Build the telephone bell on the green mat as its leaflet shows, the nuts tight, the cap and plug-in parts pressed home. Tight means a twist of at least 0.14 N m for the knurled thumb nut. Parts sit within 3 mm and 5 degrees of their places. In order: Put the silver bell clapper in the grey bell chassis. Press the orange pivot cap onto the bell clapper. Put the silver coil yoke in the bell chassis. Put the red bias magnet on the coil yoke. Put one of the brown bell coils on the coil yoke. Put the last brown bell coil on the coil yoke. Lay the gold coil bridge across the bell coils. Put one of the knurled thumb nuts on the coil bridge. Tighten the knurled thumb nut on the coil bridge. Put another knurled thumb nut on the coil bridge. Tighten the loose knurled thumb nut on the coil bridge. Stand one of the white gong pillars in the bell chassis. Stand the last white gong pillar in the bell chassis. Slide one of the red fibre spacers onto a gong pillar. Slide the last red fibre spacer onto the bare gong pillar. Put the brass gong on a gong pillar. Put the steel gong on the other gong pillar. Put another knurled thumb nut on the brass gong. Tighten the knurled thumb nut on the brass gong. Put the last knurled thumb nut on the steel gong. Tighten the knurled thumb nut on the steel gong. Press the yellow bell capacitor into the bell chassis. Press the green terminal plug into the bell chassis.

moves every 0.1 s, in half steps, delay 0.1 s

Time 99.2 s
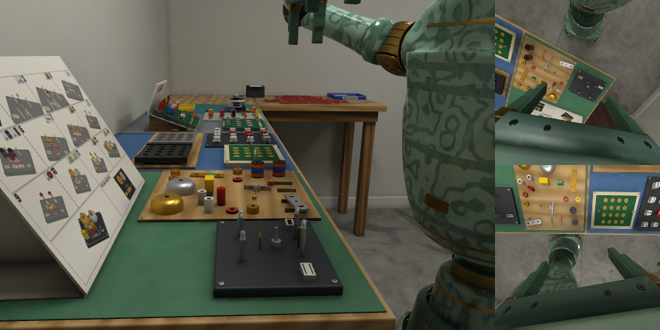C516 R526496467501600501470500596110e530471532 L525485399500600500530500405110e569446344

hold
B501496497
L502500500 B503487490
R499500504 L499500504 B505474481
B508462472
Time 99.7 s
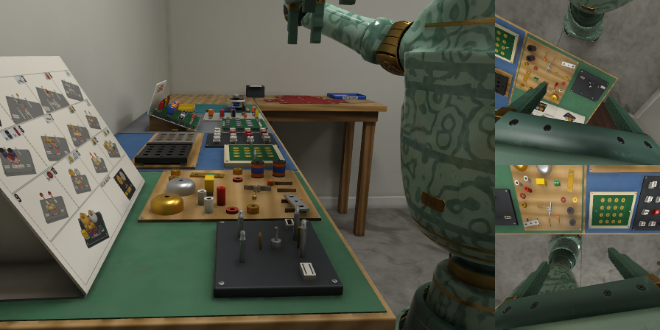C516 R525496471500600501472499596110e530471536 L523485403500600500528500404110e567446347

B510453465
B510447460
B510445459
B510447461
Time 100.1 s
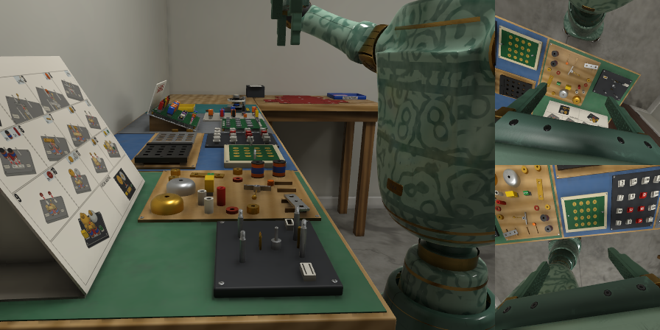C516 R519497506501600500484500599110e533471570 L509485439500600500516500401110e544446378

B509452464
B508461470
B506471478
B503484489
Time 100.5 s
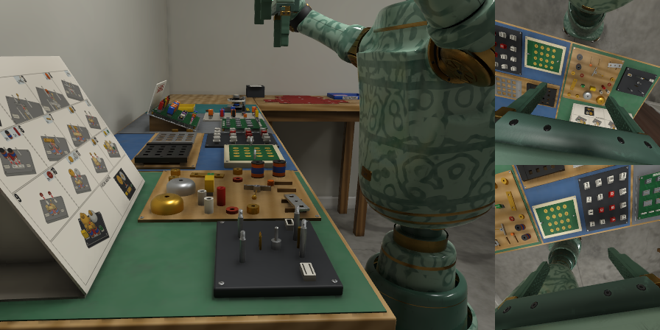C516 R518497532501600500494500600110e538471594 L502485466500600499507499400110e531446402

hold
hold
hold
hold
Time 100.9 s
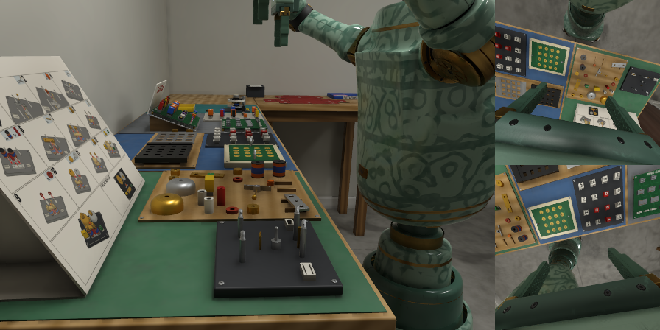C516 R518496532501600501494500600110e538471595 L502485466500600500507500400110e531446403

hold
hold
hold
L501504496500490500500
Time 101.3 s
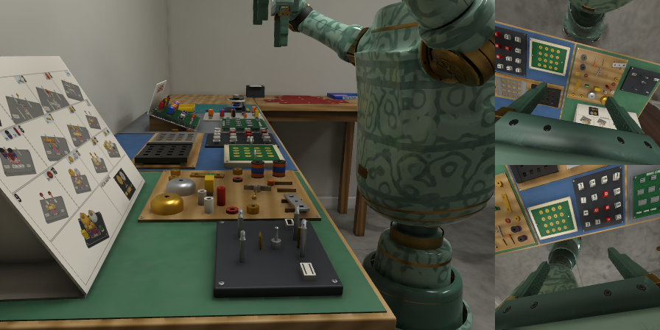C516 R518496533501600500494500600110e538471595 L502485467500600500507500400110e531446403

L501512494500476500460
L501522490500458500460
L500530484500442500460
L501534482500432500460
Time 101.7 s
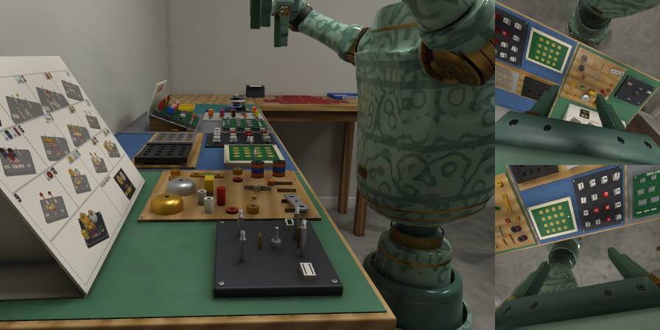C516 R518496533501600500494500600110e538471595 L501490465500600499535500407065e529448400

L501536482500430500461
L501536482500428500500
L501538480500426500500
L499538480500428500500
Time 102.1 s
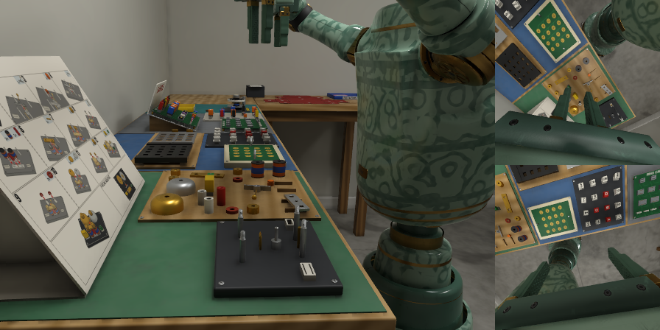C516 R518496533501600500494500600110e538471595 L501498461500600500579500438026e527453394

L499536482500428500500
L501536482500428500500
L501536482500428500500
L501538482500428500500
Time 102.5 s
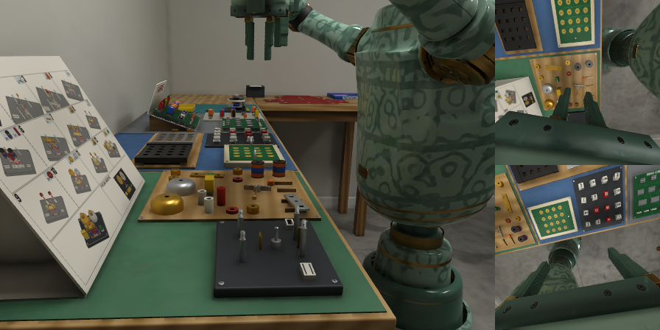C516 R518496533501600500494500600110e538471595 L501506457500600500599500488026e526459389

L499538482500428500500
L499536480500426500500
L501536480500426500500
L501536482500428500500
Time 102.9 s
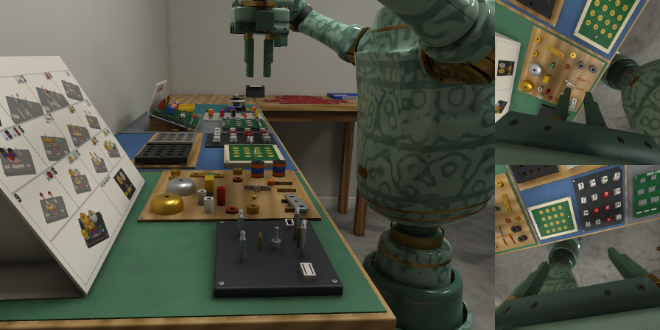C516 R518496533501600500494500600110e538471595 L501514453500600500594500535026e525463386

L501538482500428500500
L499538482500428500500
L501536482500428500500
L501536482500428500500e495538480
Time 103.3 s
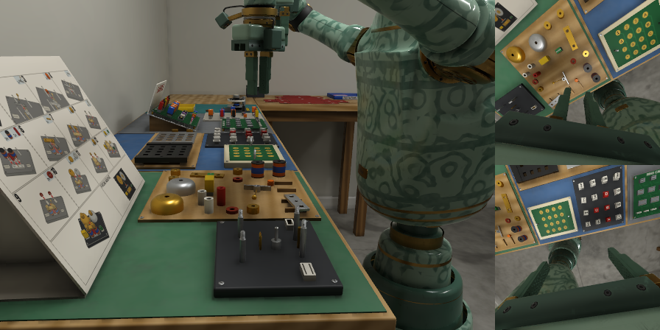C516 R518496533501600500494500600110e538471595 L501523449500600500557500582026e524471380

L501538480500426500500
L499538480500426500500
L499538482500428500500
L501536482500428500500
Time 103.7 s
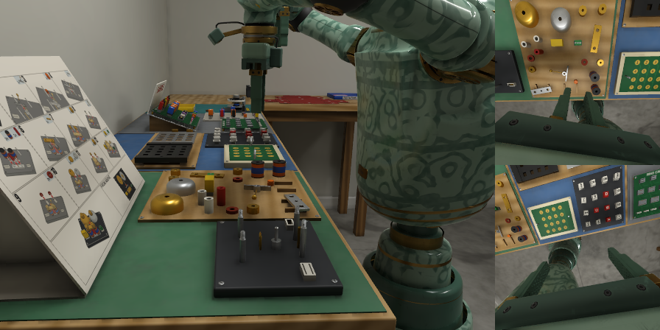C516 R518496533501600500494500600110e538471595 L501532444500600500505500600026e523479376

L501536482500428500500
L501538482500428498500
L499538480500428498500
L499536482500428500500
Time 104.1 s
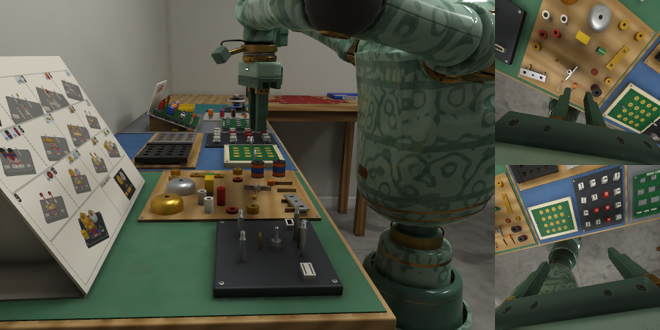C516 R518496533501600500494500600110e538471595 L501539441500600500459500591026e524485373

L501536482500426500500
L501538482500426500500
L499538480498428500500
L499538482498432500500
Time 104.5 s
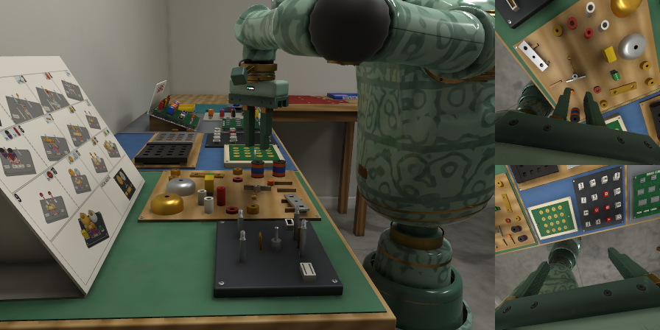C516 R518496533501600500494500600110e538471595 L501549436500600500414500550026e526495368

L502538484500436500500
L502536488500452500500
L501530492500472500500
L500518498500486500500
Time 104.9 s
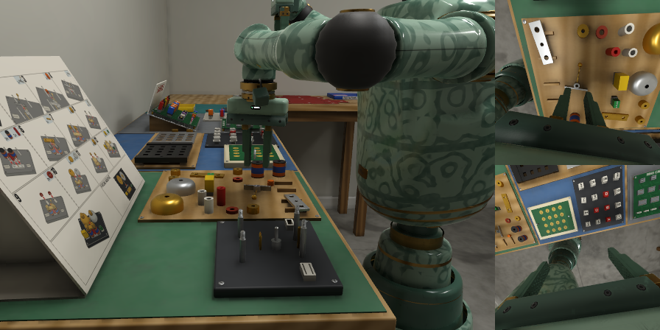C516 R518496533501600500494500600110e538471595 L501556433500600500401500516026e527501366

L500508500500494500500
hold
hold
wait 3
L502498500
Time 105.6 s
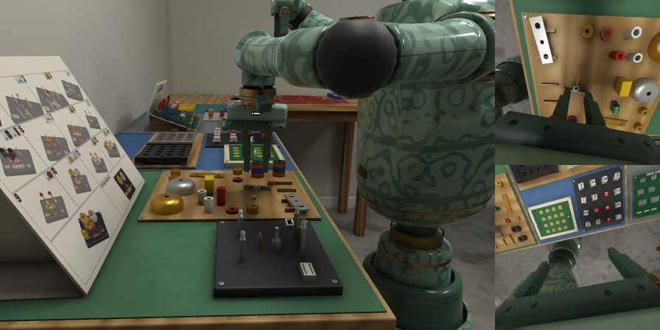C516 R518496533501600500494500600110e538471595 L501557433500600500401500514026e527502366

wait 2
L504512497
L503528495
L503538495500498500500
L502542498
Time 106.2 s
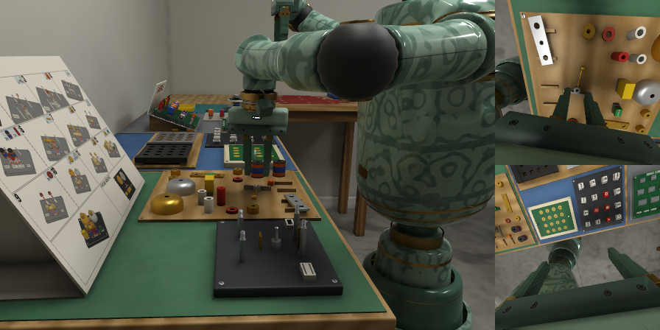C516 R518496533501600500494500600110e538471595 L501560433500600500401500514026e528504366

L500534500
L500520500
L502508500
L502502500
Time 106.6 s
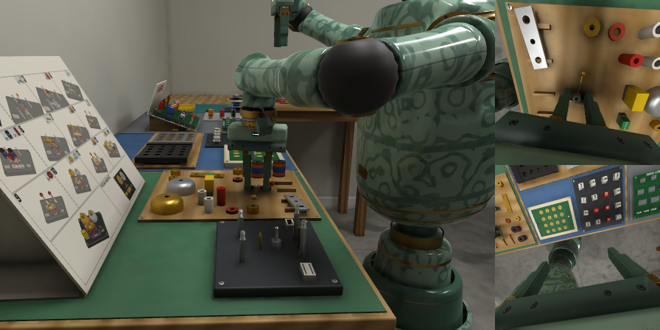C516 R518496533501600500494500600110e538471595 L501568433500600500401500513026e528508366

hold
L500498500500500500474
hold
hold
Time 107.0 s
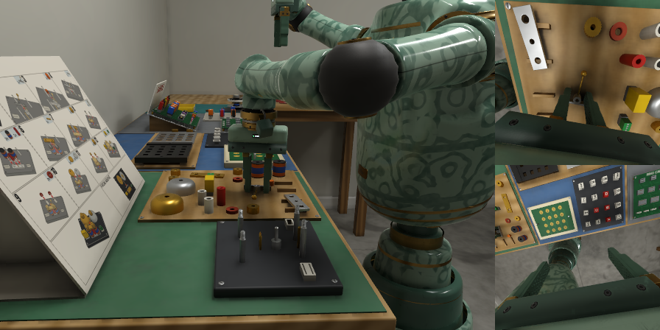C516 R518496533501600500494500600110e538471595 L501568433500600500401500513013e528508366

hold
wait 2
L502484500
L501466496500504502500
L502446484500510500500
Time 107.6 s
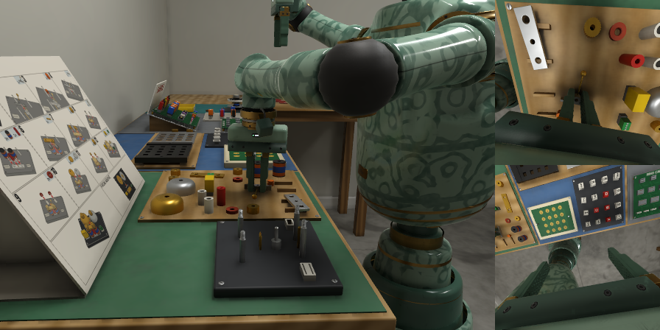C516 R518496533501600500494500600110e538471595 L501566432500600500401500513013e529506365

L502434471500518500500
L504434459498526500500
L505442449498532500500
L504464443500534498500
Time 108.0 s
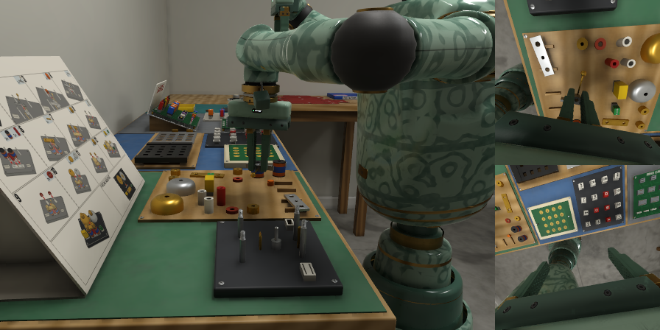C516 R518496533501600500494500600110e538471595 L502554427499600500403499526013e532499361

L504486443500536498500
L504496443500536500500
L504500443498536500500
L504500443498536500500
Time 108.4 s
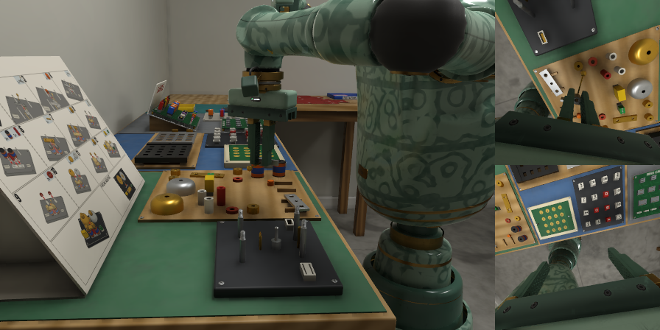C516 R518496533501600500494500600110e538471595 L502549413500600500415500553013e543494351

L504500443500534500500
L504498443500534502500
L506498443498536502500
L506500443498536500500
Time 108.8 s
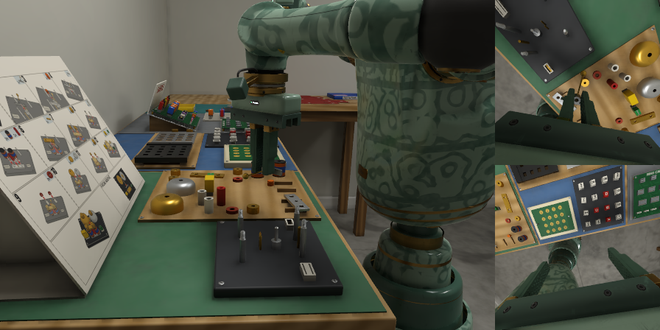C516 R518496533501600500494500600110e538471595 L503549402499600500430499571013e550494347

L504498443500536500500
L504498443500536500500
L504500443498536500500
L504500443498536500500
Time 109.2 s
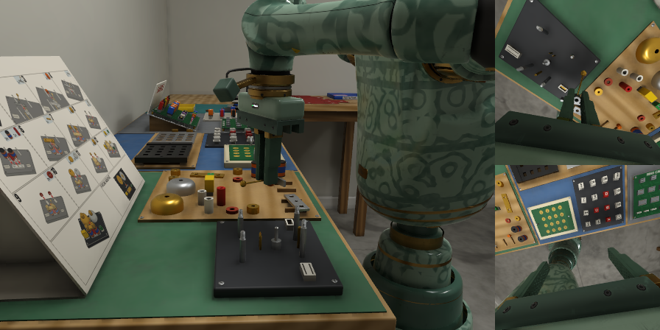C516 R518496533501600500494500600110e538471595 L504549388499600500455500589013e561493342

L504498443498536500500
L504498443500534500500
L505502447500534500500
L504514455498528500500
